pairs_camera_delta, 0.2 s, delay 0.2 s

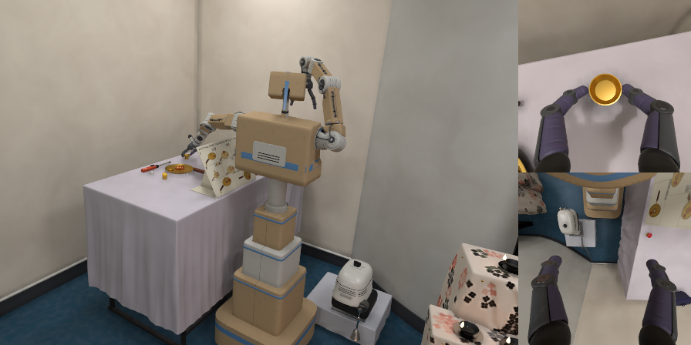R 250 -386 2197, -6 94 33, -84 -22 49, 126, tips 0 -74 146, 0 74 147. L -516 -126 2758, -54 52 65, 66 -21 72, 50, tips 0 34 146, 0 -33 147. Base. Camera 1765, 6 -94 -33

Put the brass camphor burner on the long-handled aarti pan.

R: position x=+0 y=+0 z=+0 | L: position x=+0 y=+0 z=+0 grip=-21 thumb thumb_x=+0 thumb_y=-9 thumb_z=-2 index index_x=+0 index_y=+13 index_z=-3 | base forward=+0 left=+0 turn_left=+0.0
